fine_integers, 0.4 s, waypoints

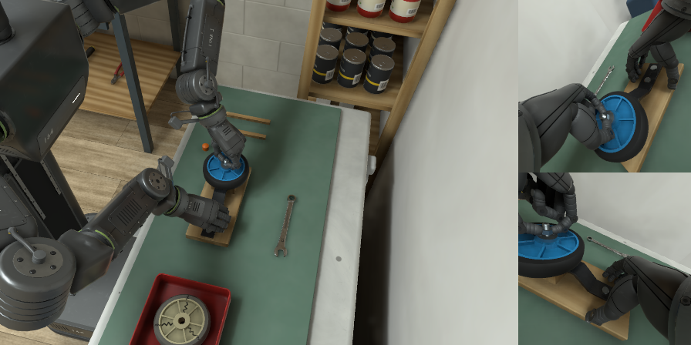R 454 -52 47, 1 37 -93, 100 -1 0, 65, tips 13 1 105, 18 78 105, 4 78 105, -11 79 101, -23 80 90. L 467 58 97, -1 2 -100, -90 44 2, 2, tips 14 -28 90, 15 -49 91, 5 -38 52, -8 -36 47, -19 -35 42. Base. Camera 636 -547 886, -9 60 -79, 98 21 5
45436,-5232,4676,-20312,-20065,-3897,6459,1270,71,10454,1774,7766,10542,362,7814,10529,-1089,7858,10140,-2325,7980,8991,46700,5797,9663,16558,-26660,-320,239,1360,-2810,9021,1528,-4855,9128,540,-3762,5248,-810,-3613,4680,-1854,-3544,4242,0,0,0

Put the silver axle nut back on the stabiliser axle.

45360,-5327,4120,-20224,-19878,-3726,6491,1283,60,10452,1770,7781,10539,277,7853,10530,-1454,7973,10221,-2323,7979,8998,46933,5537,9670,5906,-30868,12,0,1474,-3556,8650,1719,-4092,8758,540,-3764,5240,-816,-3630,4677,-1831,-3546,4236,-6,-2,2
